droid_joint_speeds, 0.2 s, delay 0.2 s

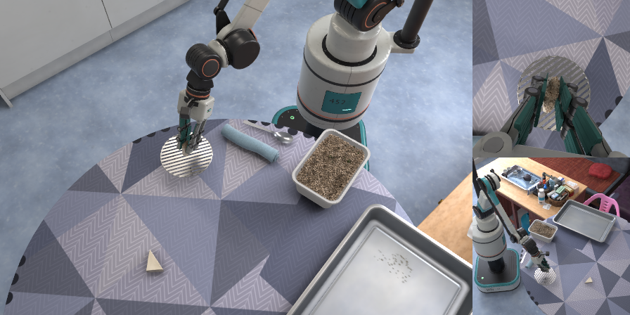R joints 52 29 139 12 66 152, 472 -493 132, 40 -20 -89, -45 -89 0, 19. Torso joints 25. Camera 1095 -291 1110, -51 -5 -86, -8 100 -2

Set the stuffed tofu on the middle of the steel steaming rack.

[0.01, 0.11, 0.11, 0.00, 0.00, -0.01, 0.85, 0.000]
